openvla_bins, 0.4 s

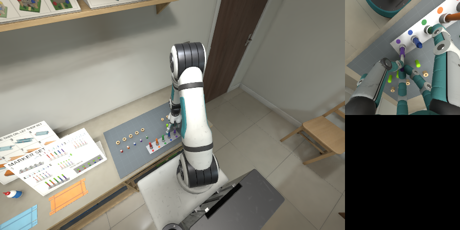R 19 79 998, 0 61 80, -55 -67 51, 3, tips 0 -9 145, 89 -29 145, 5 7 145, -6 8 146, -89 -29 145. Base. Camera 1000, 0 -60 -80

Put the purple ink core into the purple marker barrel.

128 147 151 128 128 128 0 128 128 128 128 128 128 128 128 128 128 128 128 128 128 128 128 128 128
